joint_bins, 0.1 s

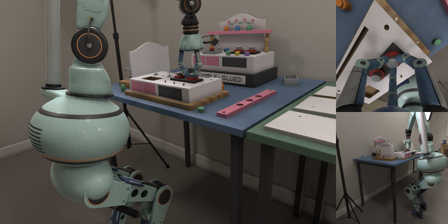R joints 33 2 129 10 40 129, 277 -185 867, 0 0 -100, -98 -20 0, 19, tips 0 -17 145, 17 7 146, -14 11 146. Torso joints 156. Base. Camera -486 -850 1060, 64 69 -32, 72 -70 -7

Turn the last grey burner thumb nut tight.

128 128 128 128 128 126 30 128 128 128 128 128 128 127 127 128 128 128 128 128
